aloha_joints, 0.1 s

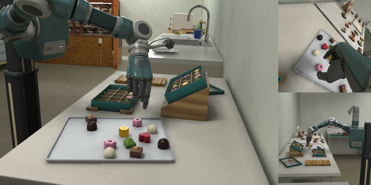R joints 112 27 -126 82 -102 81 -67, 652 -190 80, 0 0 -100, 51 -86 0, 27, tips 15 18 124, 15 76 125, 7 44 74, -10 41 66, -22 39 60. Torso joints 638. Base. Camera 992 -927 352, -42 86 -29, 90 44 3
[1.952, 0.466, -2.195, 1.426, -1.781, 1.419, -1.168, 0.28, 0.015, 0.018, 0.124, 0.015, 0.076, 0.125, 0.007, 0.044, 0.074, -0.010, 0.041, 0.066, -0.022, 0.039, 0.060, 0.638, 0.000, 0.000, 0.000]

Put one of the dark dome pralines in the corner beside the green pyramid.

[1.896, 0.507, -2.162, 1.282, -1.835, 1.327, -1.370, 0.28, 0.015, 0.018, 0.124, 0.015, 0.075, 0.125, 0.006, 0.043, 0.074, -0.010, 0.041, 0.065, -0.022, 0.039, 0.059, 0.637, 0.000, 0.000, 0.000]
